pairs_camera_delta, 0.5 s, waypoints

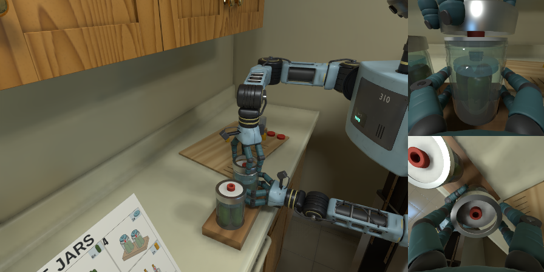R 137 83 810, 3 89 46, -34 -43 84, 75, tips 19 -45 131, 19 47 131, -19 47 131, -19 -46 131. L 143 166 850, -87 -20 45, 49 -41 77, 79, tips 19 48 131, 19 -48 132, -19 -48 131, -19 48 131. Base. Camera 622, -3 -89 -46

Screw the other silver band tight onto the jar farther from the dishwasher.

R: position x=+1 y=+11 z=+5 grip=-15 thumb thumb_x=+0 thumb_y=+24 thumb_z=-2 index index_x=+2 index_y=-36 index_z=-5 middle middle_x=+2 middle_y=-37 middle_z=-5 ring ring_x=+2 ring_y=+35 ring_z=-5 | L: position x=+0 y=+0 z=+0 rotation rx=+0.1 ry=+0.0 rz=+0.0 grip=-15 thumb thumb_x=+0 thumb_y=-24 thumb_z=-2 index index_x=+0 index_y=+35 index_z=-4 middle middle_x=+0 middle_y=+36 middle_z=-5 ring ring_x=+0 ring_y=-37 ring_z=-5 | base forward=+0 left=+0 turn_left=+0.0
